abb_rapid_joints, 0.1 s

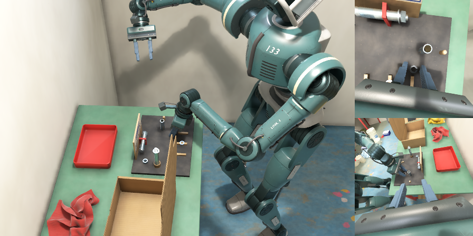R joints 3 75 6 103 -61 76 -57, 418 -342 251, 25 71 -66, 93 -36 -4, 40. L joints 45 0 -75 86 -148 82 37, 407 -125 25, 25 -22 -94, -65 -76 0, 33. Torso joints 432. Base. Camera 919 1006 1413, -29 -62 -73, -89 45 -2
T_ROB_R: MoveAbsJ [3.0,75.2,5.7,103.3,-61.1,75.8,-57.0], vmax, fine, tool0;
T_ROB_R: g_MoveTo 40.3;
T_ROB_L: MoveAbsJ [45.4,-0.2,-75.2,86.5,-147.5,82.3,37.0], vmax, fine, tool0;
T_ROB_L: g_MoveTo 33.0;
Set_torso [431.8];
Set_base [0.0,0.0,0.0];

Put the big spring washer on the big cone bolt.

T_ROB_L: MoveAbsJ [45.5,-0.6,-75.3,86.0,-147.3,82.6,36.9], vmax, fine, tool0;
T_ROB_L: g_MoveTo 0.0;
Set_base [-0.1,0.1,0.0];
